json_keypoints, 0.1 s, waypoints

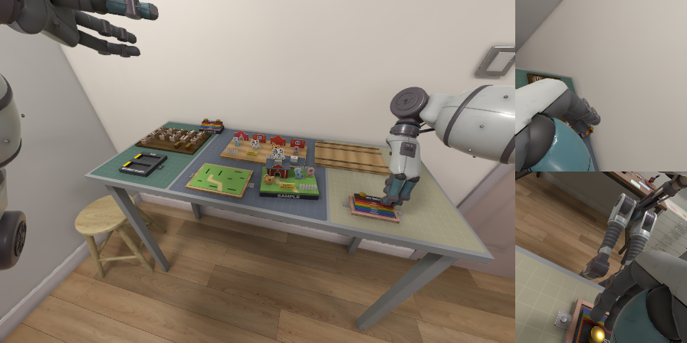R 704 -320 53, 0 1 -100, -96 28 0, 29, tips 22 33 153, 34 82 155, 9 83 155. L 658 300 446, 76 -62 -21, -54 -77 33, 119, tips 21 14 152, 30 -130 154, 6 -130 154. Base. Camera 251 13 453, 78 11 -62, 14 -99 0
{"right": {"points": [704.2, -321.0, 172.8, 727.4, -326.5, 52.7, 680.6, -313.0, 52.9], "thumb": [21.7, 33.3, 153.2], "index": [34.0, 82.4, 154.8], "middle": [9.4, 82.5, 154.9]}, "left": {"points": [566.7, 374.3, 470.6, 620.4, 246.5, 468.7, 695.3, 354.2, 422.6], "thumb": [21.4, 13.5, 151.9], "index": [29.9, -129.6, 153.6], "middle": [5.8, -130.1, 154.5]}, "base": [0.0, 0.0, 0.000]}

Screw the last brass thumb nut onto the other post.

{"right": {"points": [705.0, -319.1, 168.8, 728.2, -324.0, 48.6, 679.9, -315.4, 49.0], "thumb": [21.6, 33.2, 153.5], "index": [33.6, 82.7, 154.8], "middle": [9.1, 83.0, 154.5]}, "left": {"points": [565.8, 373.7, 470.9, 619.4, 245.7, 469.0, 694.4, 353.3, 423.0], "thumb": [21.3, 13.5, 151.9]}, "base": [-0.1, -0.3, 0.000]}
